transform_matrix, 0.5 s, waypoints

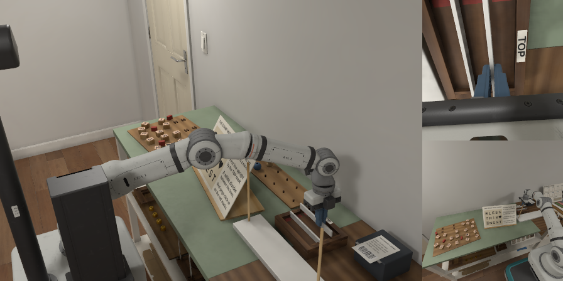R -180 -705 68, 0 0 -100, -2 -100 0, 5. Base. Camera -1092 55 978, 82 -35 -46, -42 -91 -5
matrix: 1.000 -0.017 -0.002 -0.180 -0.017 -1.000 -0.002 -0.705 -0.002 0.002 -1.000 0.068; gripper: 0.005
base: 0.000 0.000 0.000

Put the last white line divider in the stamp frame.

matrix: 1.000 -0.025 -0.009 -0.180 -0.025 -1.000 0.002 -0.706 -0.009 -0.002 -1.000 0.059; gripper: 0.000
